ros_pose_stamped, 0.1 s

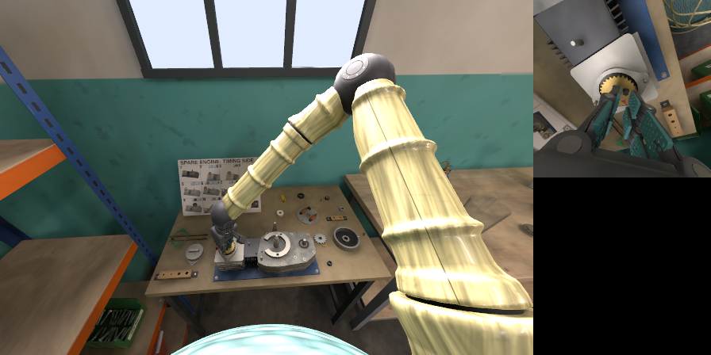R 549 134 927, 16 18 -97, -69 72 1, 16. Camera 138 -9 1576, 79 -6 -61, -7 -100 0
pose: {position: {x: 0.5487, y: 0.1344, z: 0.9275}, orientation: {x: -0.369, y: 0.922, z: 0.051, w: 0.109}}
gripper: {position: 0.0161}

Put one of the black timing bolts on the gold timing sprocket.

pose: {position: {x: 0.5452, y: 0.1385, z: 0.9313}, orientation: {x: -0.491, y: 0.865, z: 0.054, w: 0.086}}
